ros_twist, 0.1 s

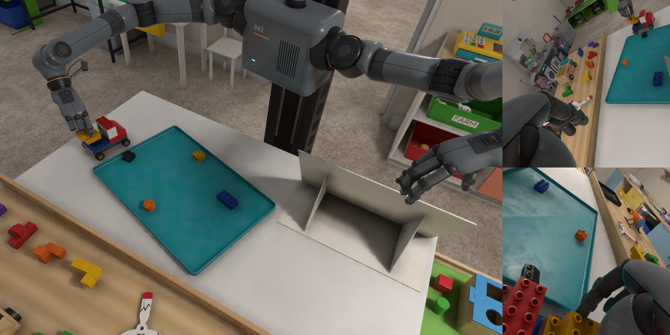R 616 -361 862, 0 4 -100, 32 95 4, 13, tips 17 26 123, 25 67 125, 6 45 63, -14 43 57. L 462 560 1162, 0 0 -100, -62 78 0, 96, tips 17 13 122, 29 -106 123, 6 -107 125, -18 -107 121. Base. Camera 1008 502 1607, -59 -36 -72, -59 80 8

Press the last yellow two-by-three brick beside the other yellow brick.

right_twist: {linear: {x: 0.000, y: 0.000, z: 0.000}, angular: {x: 0.00, y: 0.00, z: 0.00}}
right_gripper: {position: 0.000}
right_thumb: {thumb_x: 0.000, thumb_y: 0.000, thumb_z: 0.000}
right_index: {index_x: 0.000, index_y: 0.000, index_z: 0.000}
right_middle: {middle_x: 0.000, middle_y: 0.000, middle_z: 0.000}
right_ring: {ring_x: 0.000, ring_y: 0.000, ring_z: 0.000}
left_twist: {linear: {x: 0.000, y: 0.000, z: 0.000}, angular: {x: 0.00, y: 0.00, z: 0.00}}
left_gripper: {position: 0.096}
left_thumb: {thumb_x: 0.000, thumb_y: 0.000, thumb_z: 0.000}
left_index: {index_x: 0.000, index_y: 0.000, index_z: 0.000}
left_middle: {middle_x: 0.000, middle_y: 0.000, middle_z: 0.000}
left_ring: {ring_x: 0.000, ring_y: 0.000, ring_z: 0.000}
cmd_vel: {linear: {x: 0.000, y: 0.000}, angular: {z: 0.00}}
